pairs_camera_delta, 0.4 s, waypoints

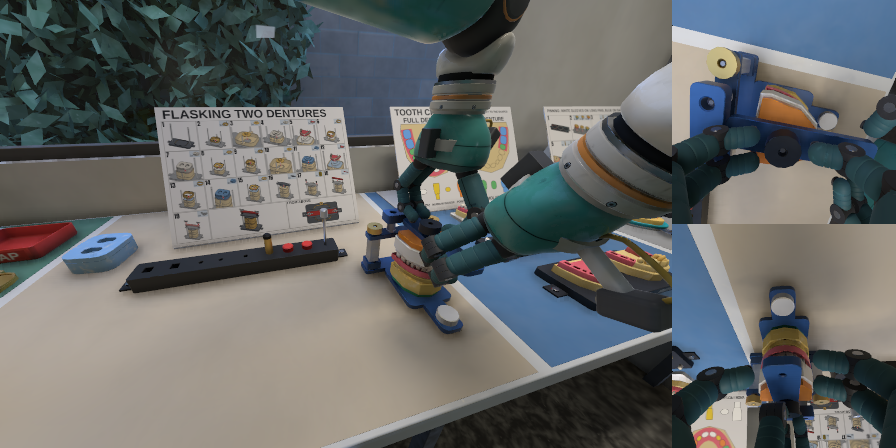R 151 49 267, -13 51 85, -97 13 -22, 45, tips 0 -32 130, 12 30 131, -12 30 131. L 136 6 319, 0 89 46, 41 42 -81, 37, tips 0 27 129, 12 -26 130, -12 -27 130. Base. Head 0 28. Camera 1070, 0 -88 -47

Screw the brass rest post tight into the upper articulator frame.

R: position x=+7 y=-32 z=-19 rotation rx=-7.1 ry=+1.0 rz=-1.0 grip=-15 thumb thumb_x=+0 thumb_y=+7 thumb_z=+0 index index_x=+0 index_y=-8 index_z=+0 middle middle_x=+0 middle_y=-9 middle_z=+0 | L: position x=-17 y=-78 z=-47 rotation rx=+0.2 ry=-1.8 rz=-1.1 grip=+2 thumb thumb_x=+0 thumb_y=+1 thumb_z=+0 index index_x=+0 index_y=-2 index_z=+0 middle middle_x=+0 middle_y=-1 middle_z=+0 | base forward=+0 left=+0 turn_left=+0.0
